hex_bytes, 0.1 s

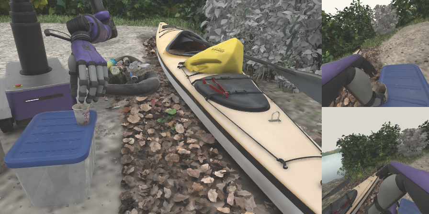R -354 -63 1147, 73 63 26, 44 -15 -88, 168, tips 26 -19 216, 37 182 218, 7 183 219, -22 184 213, -49 181 180. L -347 396 962, -14 94 -30, -61 16 77, 94, tips 26 -22 217, 37 -142 219, 7 -142 219, -22 -143 213, -48 -147 191. Camera 778, 0 43 90, 100 0 0

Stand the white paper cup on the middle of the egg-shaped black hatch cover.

8008008008008008000008008008008008008008008008008008008008008008007FB80481E80080080070D800800800800800800800800800800800800800800800
